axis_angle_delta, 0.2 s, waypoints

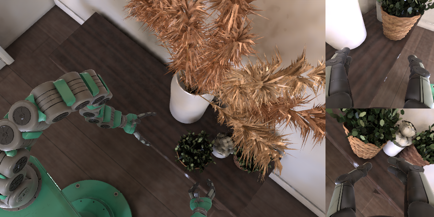R 608 -254 143, 67 46 -58, 72 -57 39, 35, tips 0 -27 145, 12 26 147, -12 26 147. L 599 105 119, 55 -59 -58, -76 -65 -5, 126, tips 0 75 145, 12 -74 147, -12 -74 147. Camera 390 -175 1591, 21 21 -96, 75 -66 2

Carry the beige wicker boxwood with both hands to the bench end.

right position: -0.1 0.5 -1.0; rotation: -0.90 -0.37 -0.22 2.3; gripper: 3.6; thumb: 0.0 0.0 0.0; index: 0.0 0.0 0.0; middle: 0.0 0.0 0.0
left position: 0.0 -3.9 -1.4; rotation: -0.80 -0.61 0.00 10.2
